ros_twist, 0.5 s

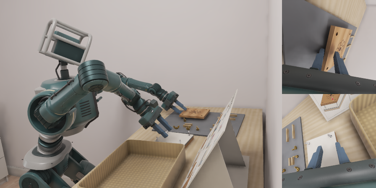R 488 -94 81, 65 1 -76, -35 -88 -31, 36. L 558 338 34, 76 -26 -60, 56 -20 80, 27. Base. Camera 563 -1142 493, -16 96 -22, 99 14 -9

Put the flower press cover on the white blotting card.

right_twist: {linear: {x: 0.000, y: 0.000, z: 0.000}, angular: {x: 0.00, y: 0.00, z: 0.00}}
right_gripper: {position: 0.036}
left_twist: {linear: {x: -0.030, y: 0.011, z: 0.019}, angular: {x: -0.01, y: -0.02, z: 0.00}}
left_gripper: {position: 0.028}
cmd_vel: {linear: {x: 0.000, y: 0.000}, angular: {z: 0.000}}
